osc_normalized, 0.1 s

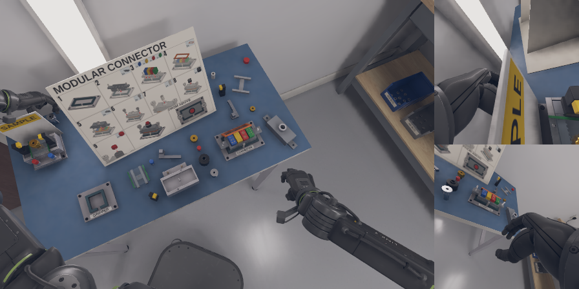R 463 -128 977, 0 0 -100, 92 40 0, 30, tips 13 18 104, 20 61 105, 5 60 105, -8 34 56, -18 33 51. L 425 650 905, -13 -13 -98, -97 21 10, 34, tips 13 -16 104, 20 -63 105, 5 -62 105, -8 -34 55, -18 -33 50. Base. Camera 242 28 1711, 34 9 -94, 36 -93 4

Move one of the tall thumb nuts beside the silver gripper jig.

[0.000, 0.000, 0.000, 0.000, 0.000, 0.000, 0.25, 0.000, 0.000, 0.000, 0.000, 0.000, 0.000, 0.000, 0.000, 0.000, 0.000, 0.000, 0.000, 0.000, 0.000, 0.000, -0.005, -0.001, -0.015, 0.000, 0.000, 0.000, 0.15, 0.000, 0.000, 0.000, 0.000, 0.000, 0.000, 0.000, 0.000, 0.000, 0.000, 0.000, 0.000, 0.000, 0.000, 0.000, 0.000, 0.000, 0.000]
